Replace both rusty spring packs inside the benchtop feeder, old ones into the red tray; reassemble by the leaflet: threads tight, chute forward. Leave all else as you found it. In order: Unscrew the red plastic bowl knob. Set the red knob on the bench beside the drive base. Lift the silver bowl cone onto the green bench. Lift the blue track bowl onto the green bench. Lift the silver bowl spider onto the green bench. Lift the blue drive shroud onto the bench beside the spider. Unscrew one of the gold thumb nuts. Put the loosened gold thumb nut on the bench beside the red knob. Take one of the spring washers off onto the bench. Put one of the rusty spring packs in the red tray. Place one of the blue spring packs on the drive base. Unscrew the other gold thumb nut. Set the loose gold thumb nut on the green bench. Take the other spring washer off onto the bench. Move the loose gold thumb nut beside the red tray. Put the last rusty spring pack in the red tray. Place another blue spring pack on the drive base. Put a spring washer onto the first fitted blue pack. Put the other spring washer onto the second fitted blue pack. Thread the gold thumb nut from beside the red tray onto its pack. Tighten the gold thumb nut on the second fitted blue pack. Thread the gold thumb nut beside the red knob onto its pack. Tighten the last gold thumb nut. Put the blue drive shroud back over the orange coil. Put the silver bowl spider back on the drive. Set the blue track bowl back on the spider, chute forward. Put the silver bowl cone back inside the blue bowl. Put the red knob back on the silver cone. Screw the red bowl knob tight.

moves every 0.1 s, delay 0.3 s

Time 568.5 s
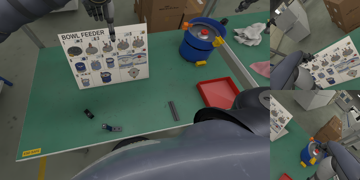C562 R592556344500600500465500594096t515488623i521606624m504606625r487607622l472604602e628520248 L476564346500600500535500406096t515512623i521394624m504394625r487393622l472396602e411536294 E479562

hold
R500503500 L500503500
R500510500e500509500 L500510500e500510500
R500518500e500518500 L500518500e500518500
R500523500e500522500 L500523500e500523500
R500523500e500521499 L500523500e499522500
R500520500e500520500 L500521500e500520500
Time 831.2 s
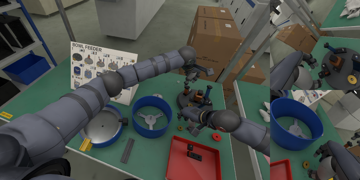C548 R558635319501600501459500591023t515521624i515574626m506544574r490540566l479540559e625576241 L571611366500600500421500439034t515477624i524429625m507429625r490460566l478461559e476573325 E520548

L500514500
L500508499
hold
hold
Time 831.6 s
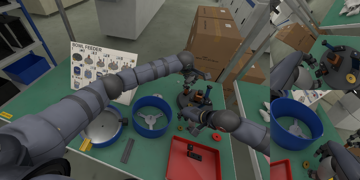C548 R558635319501600501459500591023t515521624i515574626m506544574r490540566l479540559e625576241 L571618366500600500421500439036t515479624i524427625m506428625r490460566l478461559e476577324 E520548

Lt500495500i500504500m500503500
Li500505500m500504500
Lt500495500i500505500m500504500
Lt500495500i500505500m500504500
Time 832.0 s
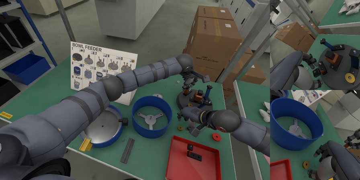C548 R558635319501600501459500591023t515521624i515574626m506544574r490540566l479540559e625576241 L571619366500600500421500439035t515478624i524428625m506429625r490460566l478461559e476577324 E520548

L500500500t500496500i500505500m500504500
Lt500496500i500505500m500504500
Lt500496500i500505500m500504500
Lt500496500i500505500m500504500
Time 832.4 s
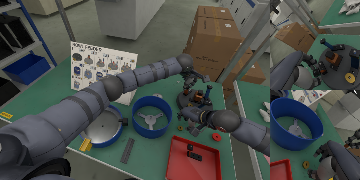C548 R558635319501600501459500591023t515521624i515574626m506544574r490540566l479540559e625576241 L571619366500600500421500439023t515472624i524435625m506434625r490460566l478461559e476577324 E520548

Lt500500499i499500500m500504501
L500500500t500498499i500502499m499500500
Lt501487496i499506498m500504498r500500498l501500499
Lt502476492i499512496m499508495r500500497l501500497
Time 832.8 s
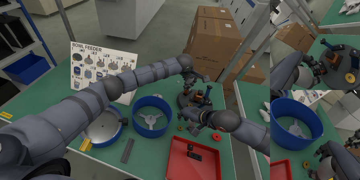C548 R558635319501600501459500591023t515521624i515574626m506544574r490540566l479540559e625576241 L571619366500600500421500439018t515471625i524438626m506438625r490460566l478461559e476577324 E520548

Lt503471489i498515495m500512494
R500497500 L500499500r500500497
R502486498 L500494500i497514495r500500497l501500498
R505473496500499500500 L500488500l501499498
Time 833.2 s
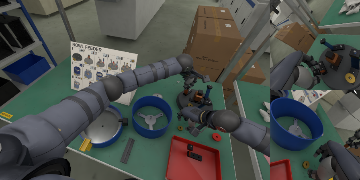C548 R558635319501600501459500591023t515521624i515574626m506544574r490540566l479540559e625576241 L571620366500600500421500439015t515468624i524439625m506438625r490460564l479461557e476577324 E520548

R511463493 L500478499r500500497l500499498e499488505
R517458488500498500500 L499470498500501500500m499512494r500500497l500500498e498483507
R523456484500498500500 L498462493500503500500
R526458482499497500500 L496458486500506500500t504473489r500499497l500499498
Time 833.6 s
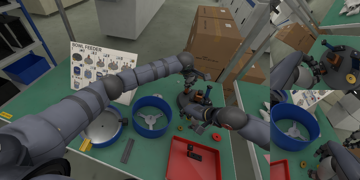C548 R560625317501600501458499591023t515521624i515574626m506544574r490540566l479540559e628571238 L571615366500600500421500439015t515468624i524439625m507438625r491460561l479460555e476575324 E520548

R528460481499497500500 L494456471500514500500
R530461481499497500500 L490458457500521500500
R531463480500497500500 L488465447500525500500r499499499l500499499
R532464479500497500500 L487475441499528501500
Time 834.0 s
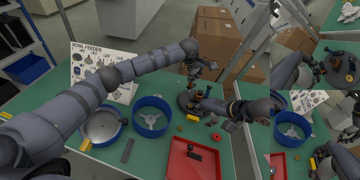C548 R571607310501600501454500589023t515521624i515574626m506544574r490540566l479540559e633560227 L569598359500600500415501448014t515468624i524439625m507438625r491459557l479459552e472568328 E520548

R533465478499496500500 L486485436499531501500
R535466478499496500500 L486491435499532501500i497515494r500498499e490505501
R535468478499497501500 L486498435499532500500e494506500
R535469478499497501500 L486503435499532500500
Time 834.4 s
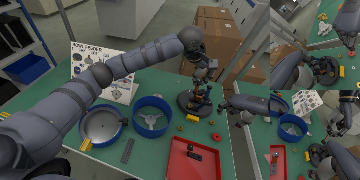C548 R585591301501600501450500587023t515521624i515574626m506544574r490540566l479540559e635552211 L564586335500600501401501486014t515468624i524439625m507438625r490459557l478458551e466568330 E520548

R534471478499497500500 L486509435499531501500
R532474479499497500500 L486514435499531501500
R526482483499497500500 L487522438499530501500
R518489488 L488529441499528500500
